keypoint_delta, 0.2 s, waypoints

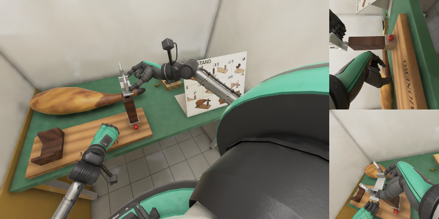R -121 303 390, -82 46 -33, -37 0 93, 43, tips 15 5 125, 15 81 125, 6 45 62, -10 43 55, -22 42 51. L -244 507 281, -53 60 60, -63 19 -75, 20, tips 15 -23 124, 15 -71 125, 7 -44 74, -10 -40 66, -22 -40 59. Base. Head -36 48. Camera 600, 2 77 64, 100 -3 0

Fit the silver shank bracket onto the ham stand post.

R498503499495500514506500485t504534496i504466491m500500500r500499500l501500500 L500500500t500500500i500500500m500500500r500500500l500500500
